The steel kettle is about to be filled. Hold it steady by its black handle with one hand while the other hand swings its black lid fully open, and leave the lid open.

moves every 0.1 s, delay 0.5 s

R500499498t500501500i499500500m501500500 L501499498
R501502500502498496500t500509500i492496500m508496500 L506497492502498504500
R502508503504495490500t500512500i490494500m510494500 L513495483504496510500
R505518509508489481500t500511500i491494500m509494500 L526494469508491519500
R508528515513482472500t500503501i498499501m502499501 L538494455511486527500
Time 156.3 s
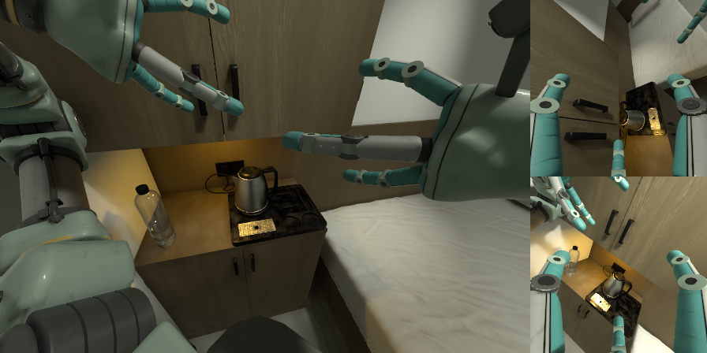C534 R525520303441517579581508559142t500418647i571541647m429541647e623537251 L480506322568543559549532419142t500582647i571459647m429459647e403526325

R510537520515476471500t500509502i486492502m514492502 L548499449510485529500
R511542523515473475500t500499499i498499499m502499499e511531492 L553506449505488526500
R510545526513473485500t500500499e507541498 L555514455498492521500
R509548532508474499500t500497499i503502499m497502499e502562505 L557525460487498515500e584467491
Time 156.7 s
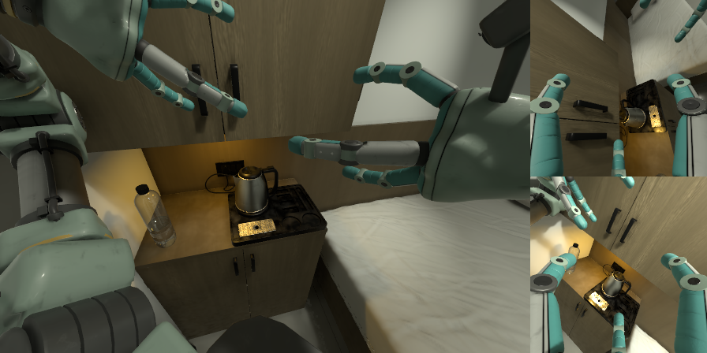C534 R525521304440518578579502561128t500428647i562536647m438536647e624538250 L482506320565546561549537421142t500582647i571459647m429459647e405522324

R507550536500477514500t500511501i487492501m513492501e494585512 L559533464477502511500e584488507
R506549536491482527500t500502500i501501500m499501500 L555538466471504507500e579506520
R504544533484488536500i503502499m497502499 L548538469469503505500
R502537528479492541500t500495499 L537535470471502505500
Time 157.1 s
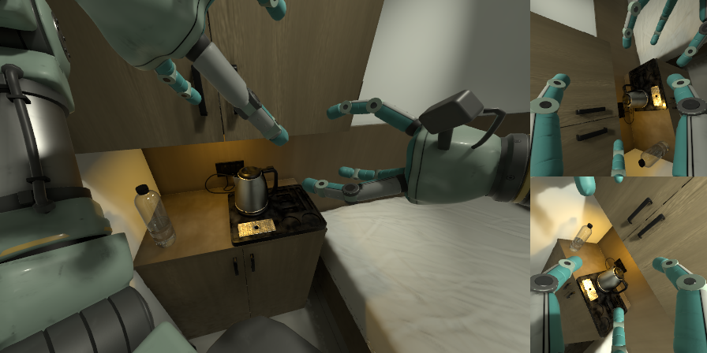C533 R527533310428527564558471576112t500433648i554531648m446531648e627545248 L496506306540556573545557432142t500582647i571459647m429459647e424493314

R501532524475495542500 L528532472474501505500
R500528522473496542500 L521530474476501506500
R499526522471497541500 L516528476478501506500
R498525522471498541500 L512527478480501507500
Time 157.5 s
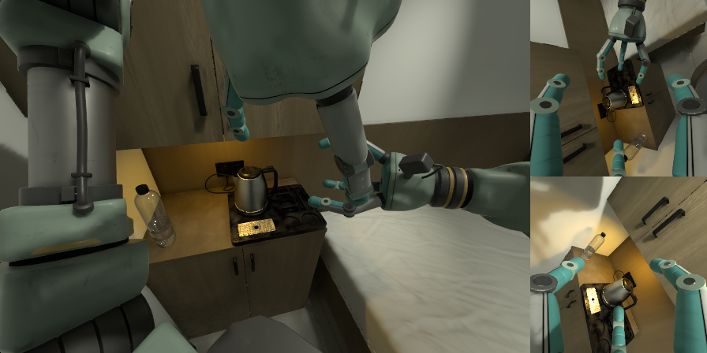C534 R529549321412516545541479589106t500437648i552530648m448530648e626567250 L514517294532575558538546420142t500582647i571459647m429459647e450485313

R498524522470498540500 L509527479481501508500
R498523522470498540500 L507526479483502509500
R498522523470498540500 L504526479484503509500
R497522523470497540500 L501526480485504509500
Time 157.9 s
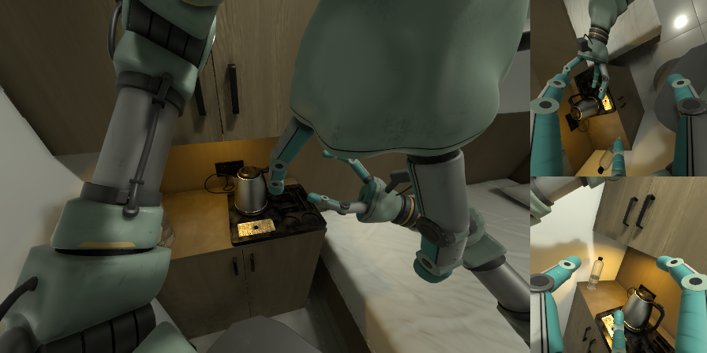C534 R529559329409485539535522591118t500433647i558534647m442534647e615596251 L524528284527590533535523409142t500582647i571459647m429459647e470492320

R497523524469497540500 L498526481485506508500e531543515
R496523525469497540500 L496527484485509507500
R496524527469498539500 L494528487484512504500
R495525529468499539500 L493529493482514501500
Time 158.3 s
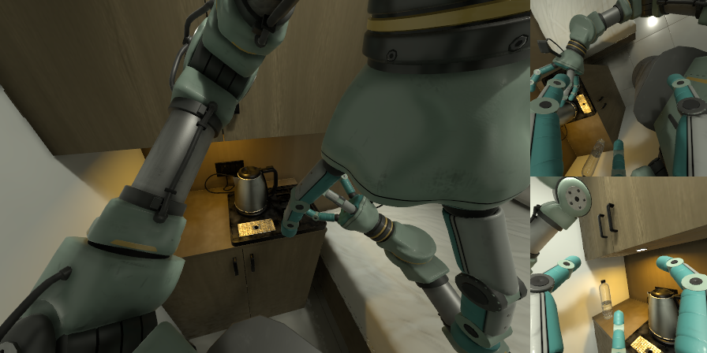C534 R530566336420461546514562577118t500433647i558534647m442534647e601616250 L527537277519597513533506406142t500582647i571459647m429459647e483503326

R495526531468499538500 L490530501478515496500
R494527533468501536500 L488532516473514488500
R493528534468503532500 L486534530469511480500e445614543
R492528534469505526500 L485534545468504471500e416628537
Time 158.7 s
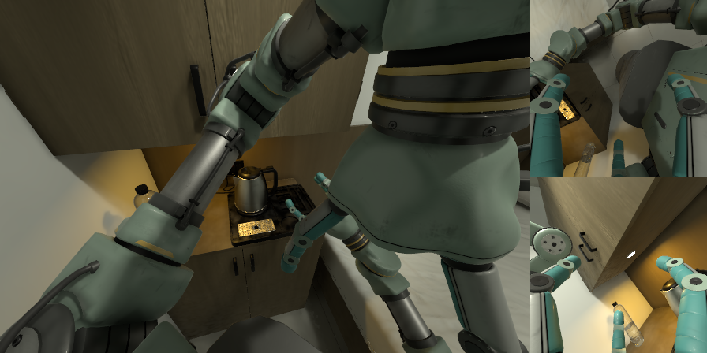C534 R529573345439448559478583551118t500433647i558534647m442534647e586629247 L527546271511599496526493404142t500582647i571459647m429459647e494515330

R492527533471506520500 L485535554469497466500e389630521
R493525530474506514500e491490519 L486534558472489465500e369616501
R493524528475507509500 L487534557475484466500e360598479
R494522525477506505500 L487533556482480468500e359571462
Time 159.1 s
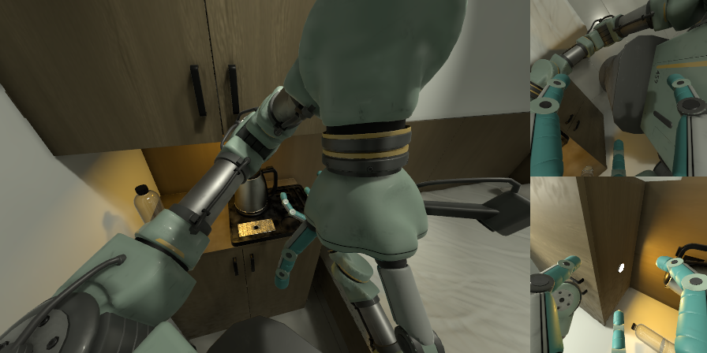C534 R529582356460451577443579521118t500433647i558534647m442534647e573635247 L524556272514594470509468406142t500582647i571459647m429459647e494537339

R495522523477506502500 L486532556488476470500e365546449
R496520522478504499500 L484529557495473473500e378524443
R497520520479503497500 L481527558501472478500e393502443
R497519519479502496500 L479525559505471482500e409488445
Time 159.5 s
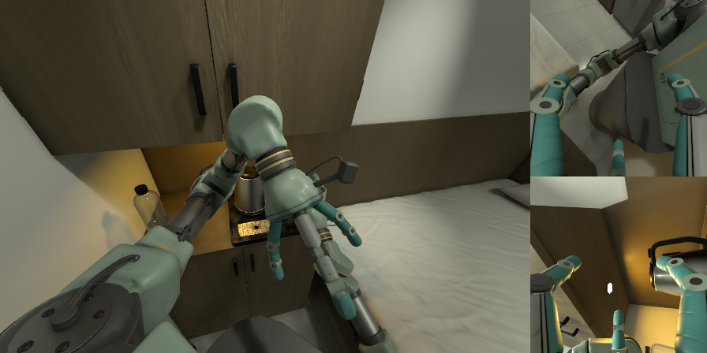C534 R527591366475470592427568502118t500433647i558534646m442534647e568633250 L521566288546567442493437422142t500582647i571459647m429459647e464576347

R496519518479501495500 L475524563509470487500e425481448
R496519518478500494500 L471525567511468492500e439483451
R500498498500500500500 L500498498500500500500
R497489490 L497498497
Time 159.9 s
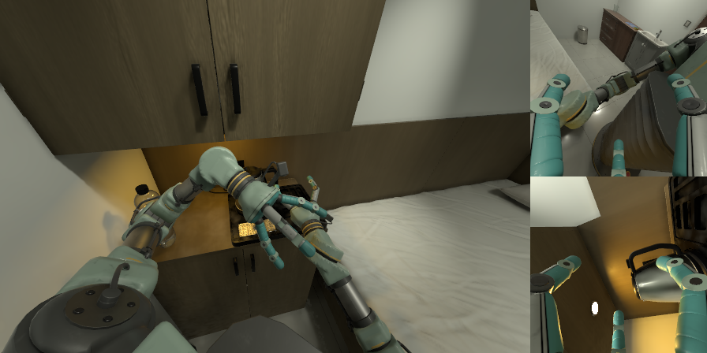C534 R526600375481494598425565489118t500433647i558534646m442534647e568628257 L517575306578539450490430429142t500582647i571459647m429459647e422595334

hold
R501493494
hold
hold
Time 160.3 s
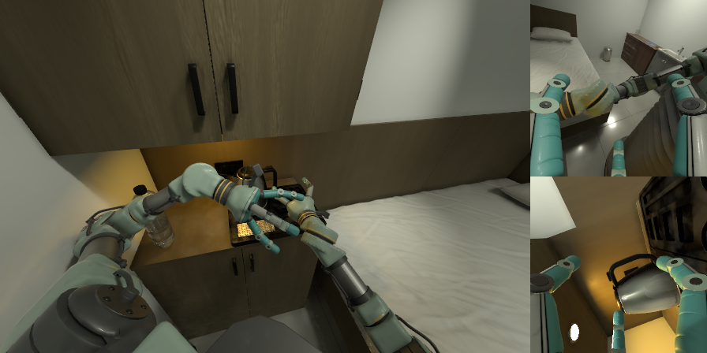C534 R524607381482517597428565475118t500433647i558534646m442534647e568620265 L513580318589531467496433426142t500582647i571459647m429459647e400593321

Le508510501
Le517525500
R499498498 Le528539499
Le536546499
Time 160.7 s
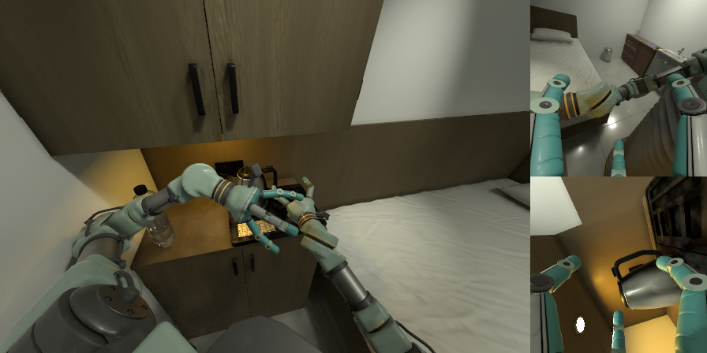C534 R524604378482508598427565481118t500433647i558534646m442534647e568622263 L513580318590530468496433426142t500582647i571459647m429459647e399593320

Le541546499
L503499500e543543498
Le545540497
R498497498 Le546536496
Le548532496
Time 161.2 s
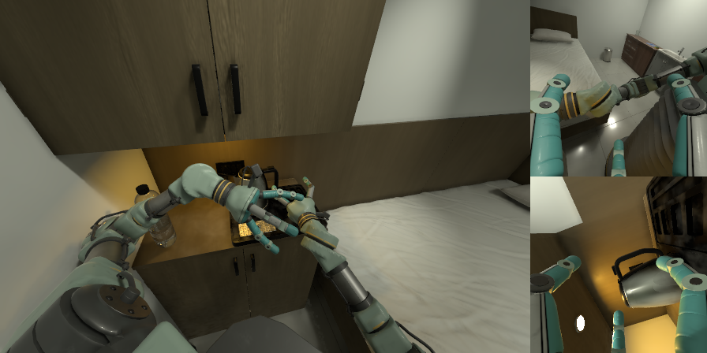C534 R525604379482508598427565481118t500433647i558534646m442534647e569623264 L513580319590530467495434425142t500582647i571459647m429459647e404599321

R498498498 Le550528497
R500499498 Le551524497
Le545519498
hold
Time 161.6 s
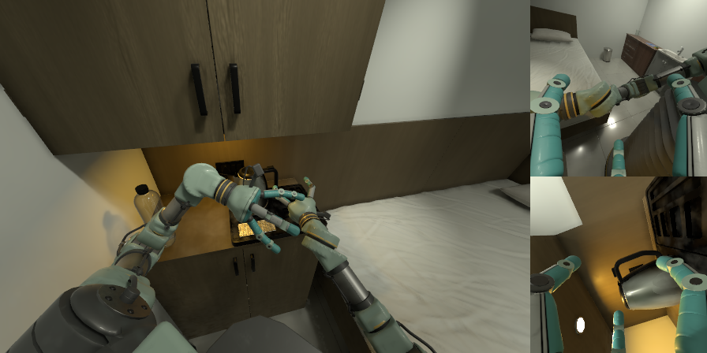C534 R525604379482508598427565481118t500433647i558534646m442534647e569622264 L514580319590530467495433426142t500582647i571459647m429459647e416613320

L501499498
hold
hold
hold
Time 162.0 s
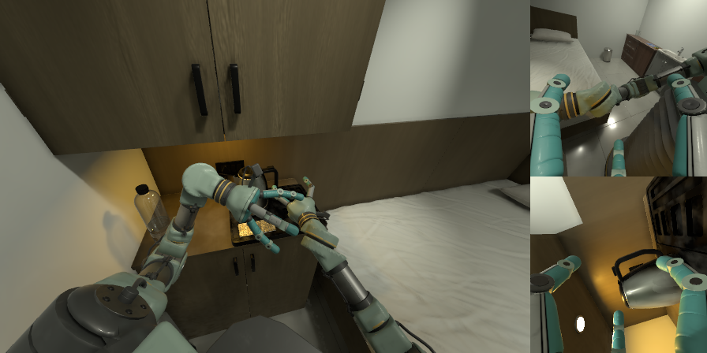C534 R525604379482508598427565481118t500433647i558534646m442534647e569622264 L513580319590530468495433426142t500582647i571459647m429459647e432623319

hold
R500501501497500499500 L496503510502495499500
R500505505493499498500 L489508523504489499500e484505488
R498509509488499496500 L480514542507480498500e474509479
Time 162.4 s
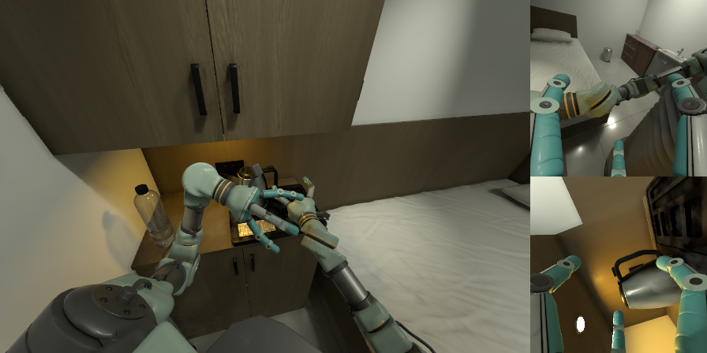C534 R525604379482508598427565481118t500433647i558534646m442534647e569622264 L513580319590530467495433426142t500582647i571459647m429459647e439625318

R497513512483498495500 L472519555510474498500e470511473
R496515513480497494500 L467522564511471499500e468509473
R496516512479496494500 L464522568511470502500e470506477
R497516510479495494500 L462520569509471504500e474501483
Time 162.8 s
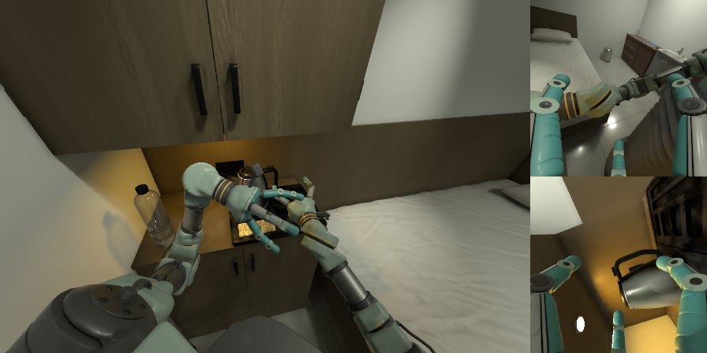C534 R525604379482509598427565481118t500433647i558534646m442534647e569622264 L513580319590530468496434425142t500582647i571459647m429459647e439625318

R498515508479495494500 L460518569508471506500e478498489
R498514507479494495500 L459515569507472507500e482495494
R498514505479494497500 L457513569506472508500e485493499
R497513504480493498500 L456511568504472508500e488491504
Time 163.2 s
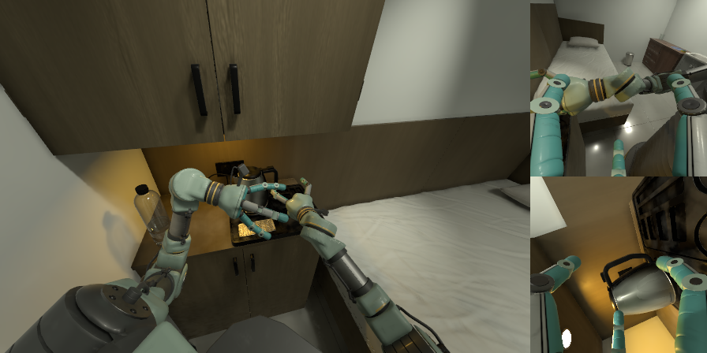C534 R524609383481525595430565469118t500433647i558534646m442534647e571615270 L506586335595530493513440421142t500582647i571459647m429459647e430629311

R498512503481493500500 L456509567503473508500e490489508
R499511501482494501500 L458507563502474508500e493489511
R500510500484495502500 L461504558502477507500e496488513
R500508499486495503500 L465502550501479506500e498489513
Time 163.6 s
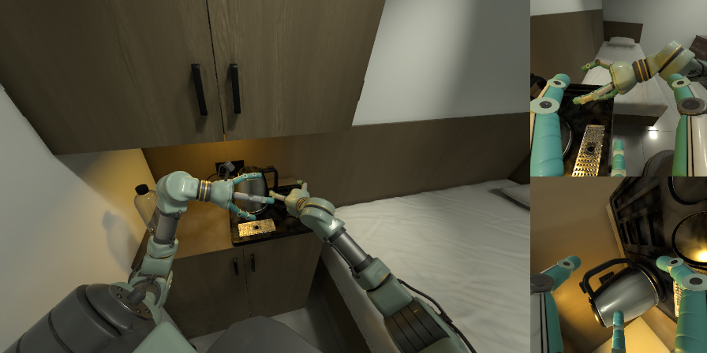C534 R523615386479547586437560451118t500433647i558534646m442534647e572604277 L493592359591534526541449424142t500582647i571459647m429459647e423629306

R499506498489496504500 L470501541501482505500e494488510
R499504497492497504500 L476500531500486504500e490487508
R499502497494498503500 L482500522500490503500e491489506
L489499512500494502500e494493504
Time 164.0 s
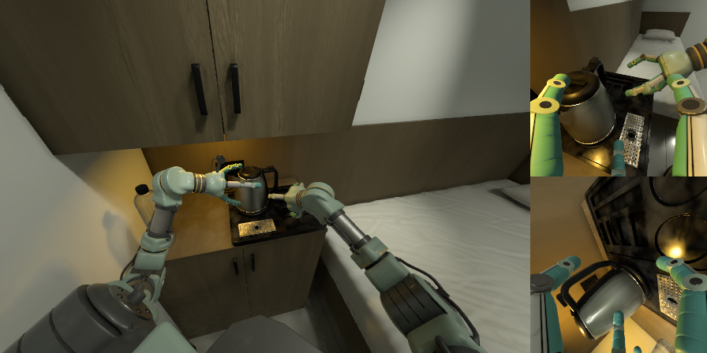C534 R522620387474564572441548435118t500433647i558534646m442534647e569594283 L479596382576539552565456438142t500582647i571459647m429459647e419626307

L495499505
hold
R500498497
hold
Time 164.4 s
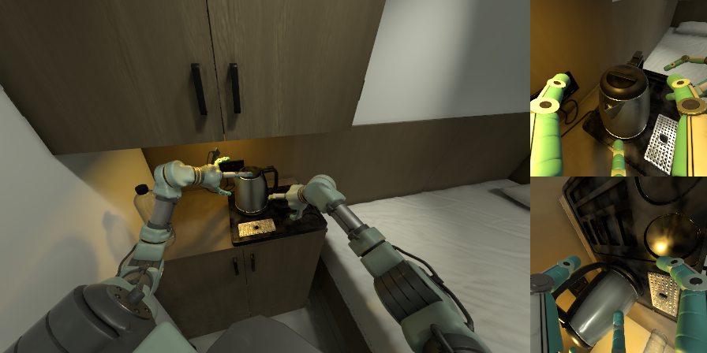C534 R522623387468573561443537426118t500433647i558534646m442534647e566589285 L468598397561543566579461453142t500582647i571459647m429459647e417622311

hold
hold
hold
hold
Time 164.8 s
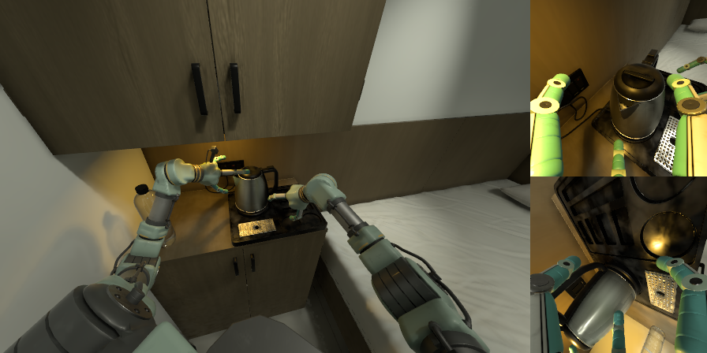C534 R522624387466574558443533425118t500433647i558534646m442534647e565588286 L465598401557544569582462457142t500582647i571459647m429459647e415620311

R501497497 L501497497
R501497496
hold
L500497497
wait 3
R500507497
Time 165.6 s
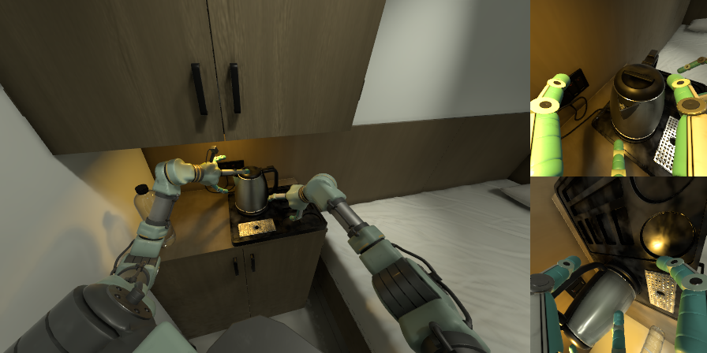C534 R522623387466574558443534425118t500433647i558534646m442534647e565588286 L465598400557544569582462457142t500582647i571459647m429459647e415620311

R500516497499499499500 L501498499
R500524497
R499526498 L502498498501501500500
R499523498500500500500
R500517497
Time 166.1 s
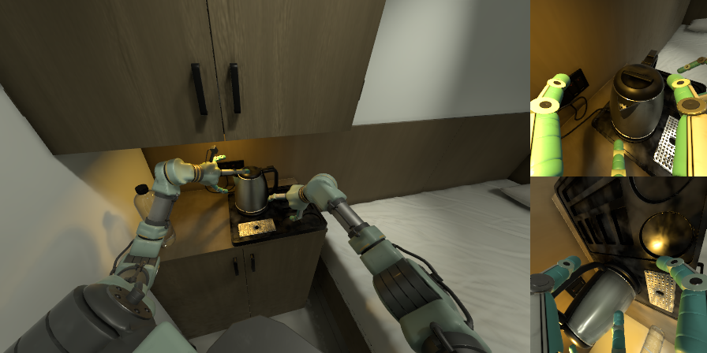C534 R522623386466574558443534425118t500433647i558534646m442534647e566588286 L465597400557544569582462457142t500582647i571459647m429459647e415620311

R500511495 L501498498500501500500
R501505493
R500501489 L502499498500502500500
R500499484
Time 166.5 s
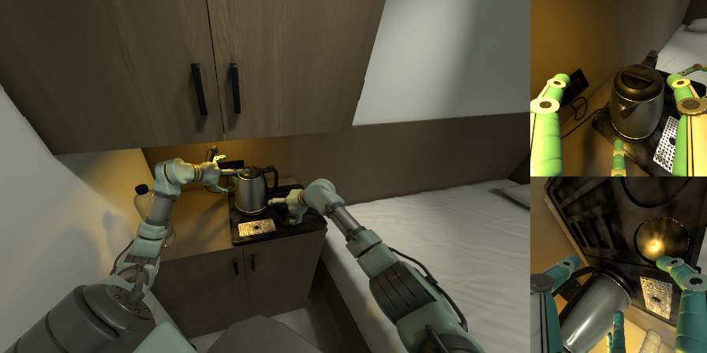C534 R521630386467575557444533424118t500433647i558534646m442534647e564591285 L465597400557544569582462457142t500582647i571459647m429459647e415620311

R499498478
R500498474 L501498497500501500500
R499499469 L501498497500501500500
R499500465i504503499
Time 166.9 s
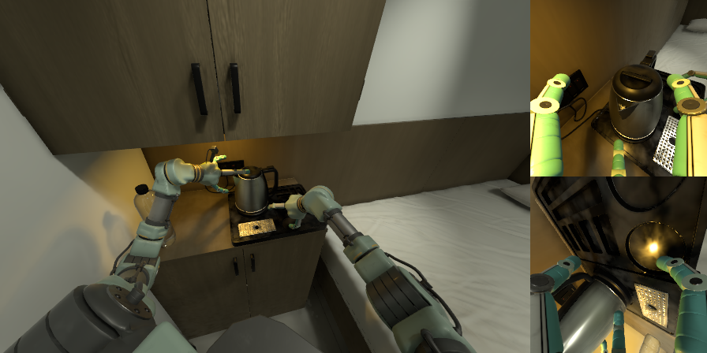C534 R521635386467575557444533424118t500433647i558534646m442534647e563593284 L466597400558544569581462456142t500582647i571459647m429459647e415620311

R499501462i507507499 L501498498500501500500
R500500460i511510498 L502498498
R500500460i513512498 L502498497500502500500
R500501461i514513497
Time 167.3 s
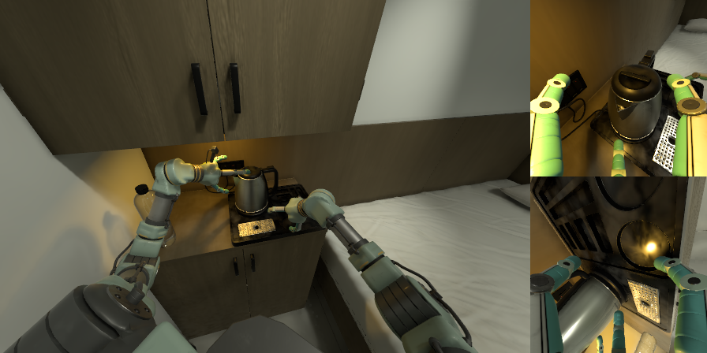C534 R521635381467575558444534424115t500433647i555531647m442534647e568597281 L466598400559544568581462455142t500582647i571459647m429459647e415620311

R500501463i515513497
R500502467i516513496 L501499498501501500500
R500502471i517514495
R500502476i519514494e505511489
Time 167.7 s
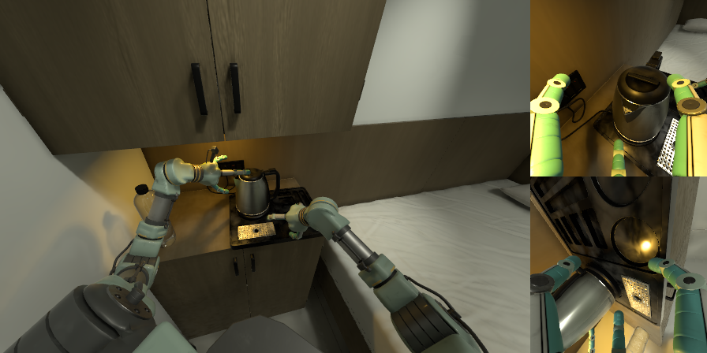C534 R521635370467574558444534424111t500433647i550527648m442534647e576603276 L466598400559544567580462454142t500582647i571459647m429459647e414619311

R500502482i519515494e503508492 L501498498500501500500
R500502487i520515494
R501503492i520515493
Ri521515493
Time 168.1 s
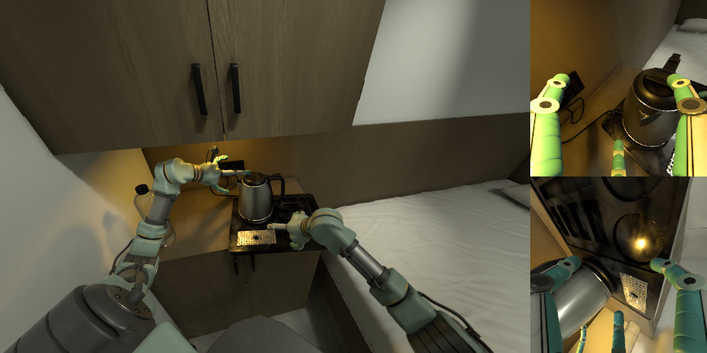C534 R520634360467574558444534425113t500433647i551529648m442534647e582608271 L467598399561544566579462453142t500582647i571459647m429459647e414619312

hold
Ri522515492
Ri523515492
Ri523516491
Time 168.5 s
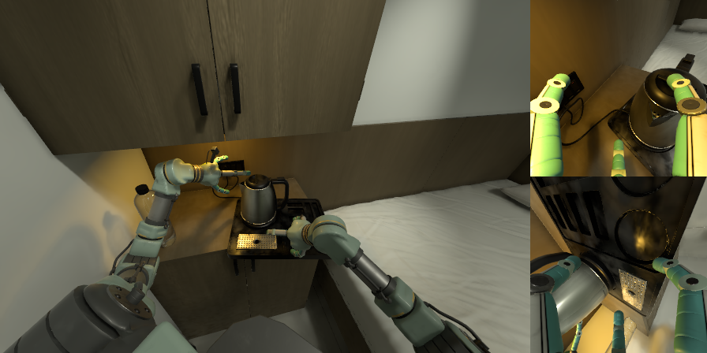C534 R520634354467574558444534424115t500433647i554531647m442534647e584611268 L467598399561544566579462452142t500582647i571459647m429459647e414619311

R501496498i524516491
R501484501i524516491
R501476506503499500500t500509500i499500499m507495500 L502498499500500501500
R503473512509498501500t500513500i489493501m511494500 L502497499500501502500
R505475520517496501500i484489503m511494500 L502497499500501503500
R508479529525496501500i487491501m511494500 L501498499500501503500
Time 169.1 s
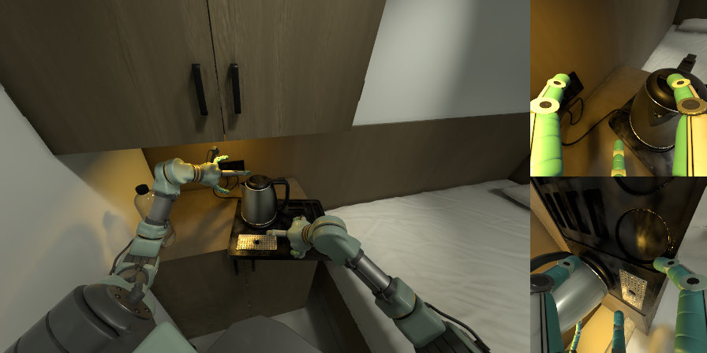C534 R520634354466574558444534424116t500433647i555532647m442534647e584611268 L467598399561544566579462451142t500582647i571459647m429459647e414619311

R510483535531496499500i489493500m504497500 L502499499500501503500
R512485536535497498500i489494500m504497500 L502498499500501503500
R513488534536498494500t500503499i495497500m504497500 L502498499500501503500
R513490531536499491500t500507499i495497500m504498500 L501497499500501503500
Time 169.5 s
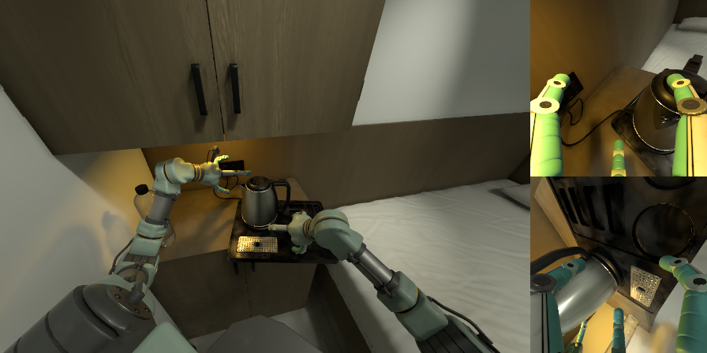C534 R520628356465571561445537425105t500442647i557534646m449529646e584608270 L467598399561545565579463451142t500582647i571459647m429459647e414619312

R512491527535500487500t500499500i496497500m504498500e484520491 L501498499500501503500
R510492524533500483500t500510499i482490497m516491497e481517493 L502498499500502503500
R510492521530500479500t500502500i498499500m502499500e481514496 L502498499500502503500
R510492519528501477500t500513499i489494498m511493498e481509500 L502497499500501503500
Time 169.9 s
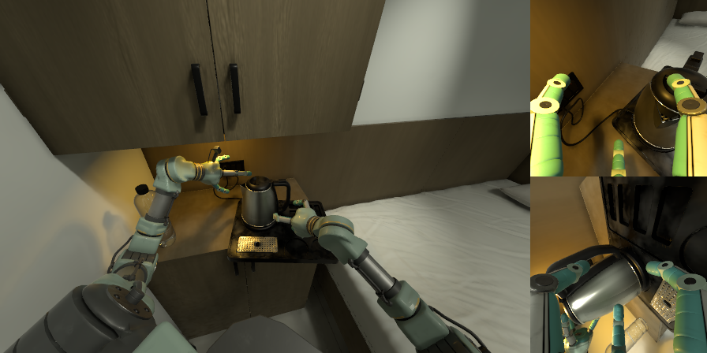C534 R523622368463549579448560439088t500446647i544525646m456525646e584612267 L468598400560547565580466450142t500582647i571459647m429459647e413617313

R509493516524501477500t500500501i508504501m492504501e483506502 L501497499500501503500
R508495512520501479500 L501498499
R506495509515501483500m492505501 L501498499500501502500
R504496505510500487500t500498500
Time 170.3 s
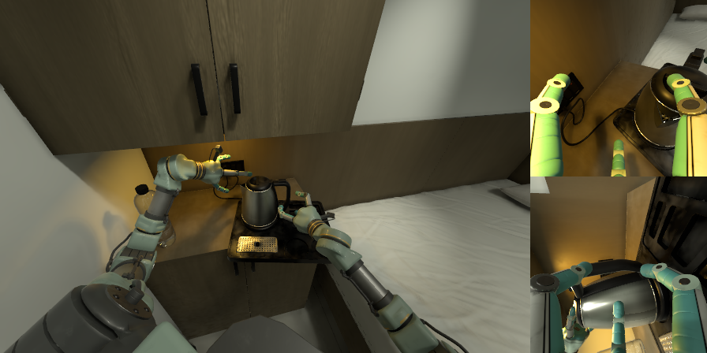C534 R527619378467522592460585465068t500452646i534520645m466520646e581618263 L468598400560549564580468449142t500582647i571459647m429459647e412616314

R503497503507500491500
hold
hold
hold
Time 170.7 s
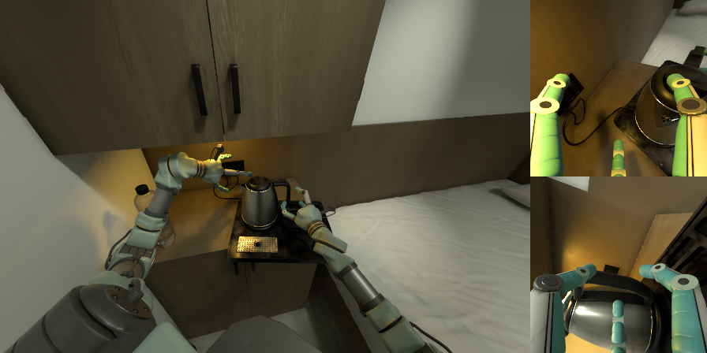C534 R530617384471505596482598490072t500455647i538522646m462521646e576621263 L468598400559551563580471448142t500582647i571459647m429459647e411614315

hold
hold
hold
R500497499
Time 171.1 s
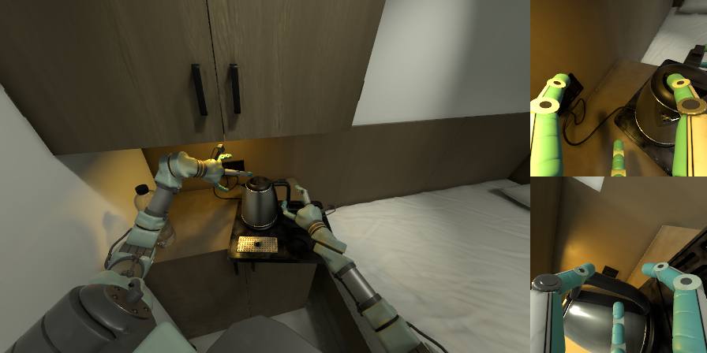C534 R531617385471500596492600497076t500454647i540523646m460523646e574621263 L469598400559551563580471448142t500582647i571459647m429459647e411613315

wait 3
R502498494500501500500 L502498498500501502500
R503499492500502501500 L503498498500503503500
R502499497 L504498498500504505500
R498499507 L504498498500504505500
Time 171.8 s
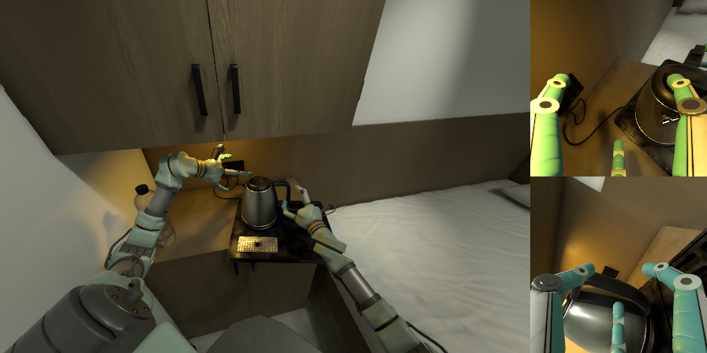C534 R531616385471500596492600497076t500454647i540523646m460523646e574621263 L469598400559551563580471448142t500582647i571459647m429459647e411613315

R494498517 L504497498501504505500
R492498523 L504497498501504505500
R493499524 L504498498501505505500
R494498522500500499500 L504498498500505505500
R495498516501500496500 L504500499501504504500
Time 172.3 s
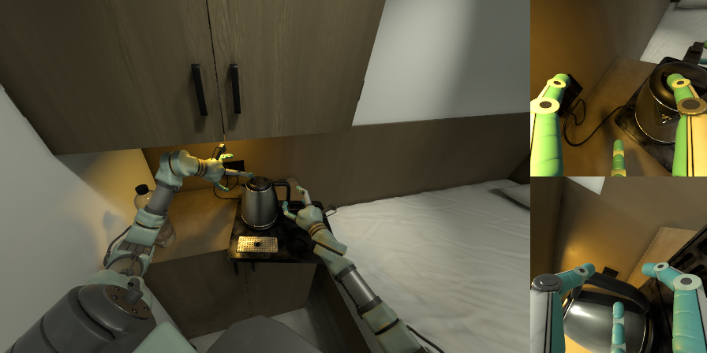C534 R531617384472500596492600497076t500454647i540523646m460523646e574622262 L469598400559553561580473446142t500582647i571459647m429459647e410612316

R497498509502500492500 L504502500502504504500
R498498504503500489500 L504505500e506504502
R499499500504500486500 L504506500
R500499498505500485500 L503506500
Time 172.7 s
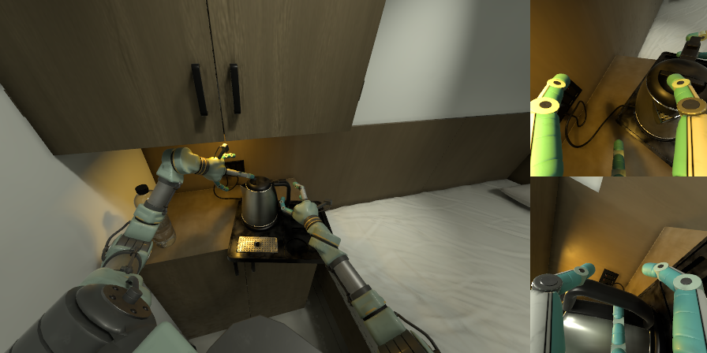C534 R529617392473500596491600497076t500454647i540523646m460523646e569619267 L471597400559556559579479442142t500582647i571459647m429459647e409609318

R500498497505500483500 L503505500
R500497497505500484500 L503504499
R500497497504500486500 L504503499
R500497497503500489500 L505502499
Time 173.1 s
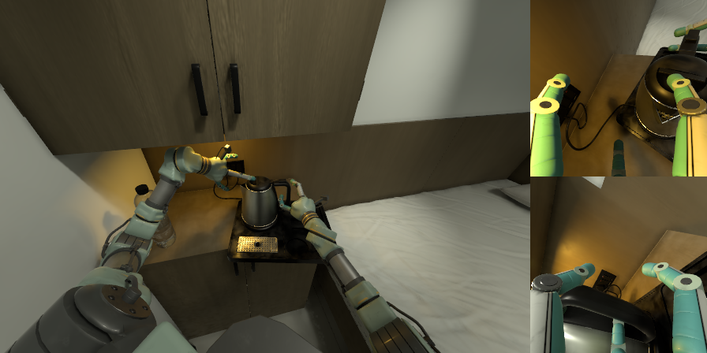C534 R528617395473500596500600500076t500454647i540523646m460523646e565615271 L472599400559558557577483438142t500582647i571459647m429459647e409607319

R499498497502500492500 L506501499
R498498498502500495500
hold
Lt500504499
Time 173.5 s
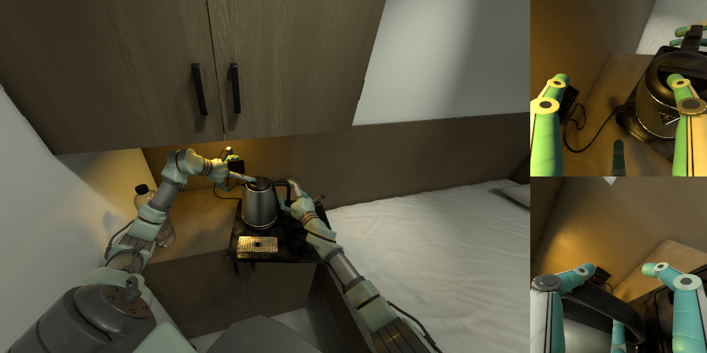C534 R528616395473500596517598505076t500454647i540523646m460523646e566615271 L473601401559558557577483438142t500582647i571459647m429459647e410609318

Lt500505498
Lt500506498
Rt500499500
R497498498500500498500 L505499498t500507497
